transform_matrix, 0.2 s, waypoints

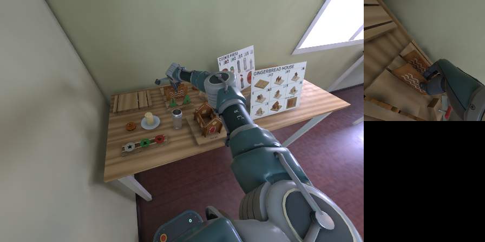R 790 -322 100, -1 -27 -96, 99 -14 3, 1, tips 15 39 124, 20 55 125, 4 55 125, -10 40 66, -21 39 59. Base. Head -26 49. Camera 126 -39 598, 59 -29 -75, -44 -90 0
matrix: 0.142 0.990 -0.013 0.790 0.953 -0.141 -0.268 -0.322 -0.267 0.025 -0.963 0.100; gripper: 0.001; thumb: 0.015 0.039 0.124; index: 0.020 0.055 0.125; middle: 0.004 0.055 0.125; ring: -0.010 0.040 0.066; little: -0.021 0.039 0.059
base: 0.000 0.000 0.000
head: -0.458 0.850

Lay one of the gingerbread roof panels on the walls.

matrix: 0.142 0.990 -0.014 0.790 0.953 -0.141 -0.267 -0.321 -0.267 0.024 -0.964 0.138; gripper: 0.000; thumb: 0.017 0.060 0.115; index: 0.020 0.042 0.120; middle: 0.005 0.049 0.122; ring: -0.010 0.041 0.066
